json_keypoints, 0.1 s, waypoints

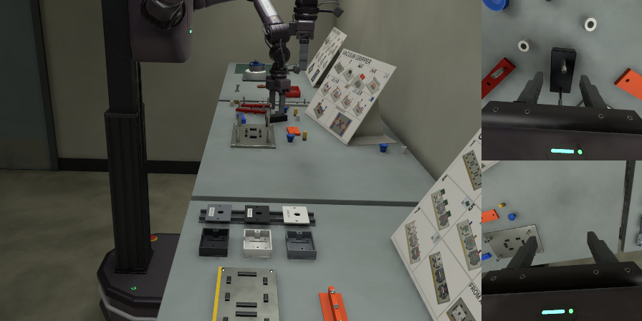R 494 -350 1155, 0 0 -100, -10 -100 0, 79. L 454 111 901, -1 -1 -100, 48 -88 0, 58. Base. Camera 341 -1742 1390, -1 93 -36, 100 2 2
{"right": {"points": [494.3, -350.1, 1275.3, 499.0, -300.9, 1155.3, 489.4, -399.5, 1155.4]}, "left": {"points": [455.1, 112.0, 1021.3, 472.8, 77.2, 901.4, 435.9, 145.5, 901.3]}, "base": [0.0, 0.0, 0.000]}

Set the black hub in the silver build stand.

{"right": {"points": [494.9, -350.4, 1275.4, 498.5, -300.9, 1155.4, 489.6, -399.6, 1155.4]}, "left": {"points": [454.2, 111.9, 992.2, 472.2, 77.7, 872.1, 435.8, 146.3, 872.3]}, "base": [-0.1, 0.3, 0.000]}
